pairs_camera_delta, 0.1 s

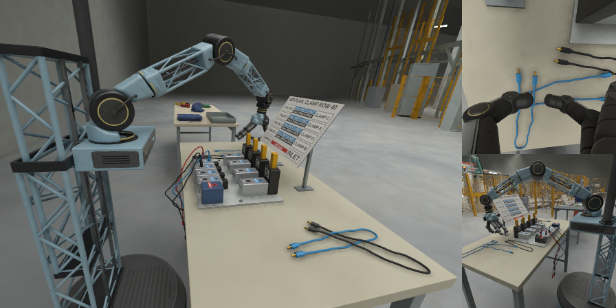R 162 -89 1371, -16 94 30, -97 -8 -24, 17, tips 0 -21 157, 30 123 158, 0 19 160, -30 122 159. Base. Camera 1309, 5 -94 -32

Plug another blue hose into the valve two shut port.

position x=-1 y=+4 z=+2 rotation rx=-0.1 ry=+0.1 rz=-0.2 grip=+1 thumb thumb_x=+0 thumb_y=+1 thumb_z=-1 index index_x=+0 index_y=+3 index_z=-2 middle middle_x=+0 middle_y=+0 middle_z=+0 ring ring_x=+0 ring_y=+4 ring_z=-3 | base forward=+0 left=+0 turn_left=+0.0
